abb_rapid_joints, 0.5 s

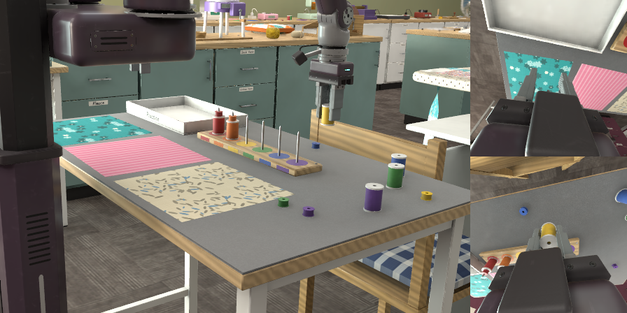R joints -7 69 -7 87 0 31 8, 534 -130 101, 0 0 -100, -2 -100 0, 31. L joints 35 24 33 112 0 12 -35, 312 363 160, 0 0 -100, -1 -100 0, 46. Torso joints 814. Base. Camera -456 -1074 378, 58 76 -28, 80 -60 3
T_ROB_R: MoveAbsJ [-7.0,69.2,-7.5,86.9,-0.2,31.0,8.1], vmax, fine, tool0;
T_ROB_R: g_MoveTo 30.7;
T_ROB_L: MoveAbsJ [34.8,23.5,33.0,111.8,0.2,11.5,-35.5], vmax, fine, tool0;
T_ROB_L: g_MoveTo 46.3;
Set_torso [814.5];
Set_base [0.0,0.0,0.0];

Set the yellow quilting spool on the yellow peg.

T_ROB_R: MoveAbsJ [-16.1,58.3,-4.1,100.8,-0.3,25.1,17.2], vmax, fine, tool0;
T_ROB_R: g_MoveTo 28.0;
